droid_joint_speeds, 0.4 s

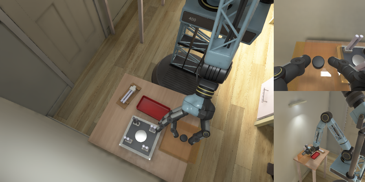R joints -2 35 16 137 18 -44 75, 689 141 162, 77 8 -63, 10 -99 0, 38, tips 0 -32 176, 30 102 172, 0 30 178, -30 102 172. Torso joints 534. Camera 839 55 783, -33 -26 -91, -51 86 -6

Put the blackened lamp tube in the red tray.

[0.29, -0.24, 0.01, 0.04, -0.27, 0.26, 0.06, 0.67, 0.000, 0.000, 0.000, 0.000, 0.027, -0.021, 0.000, 0.003, 0.000, 0.000, 0.027, -0.021, -0.001]
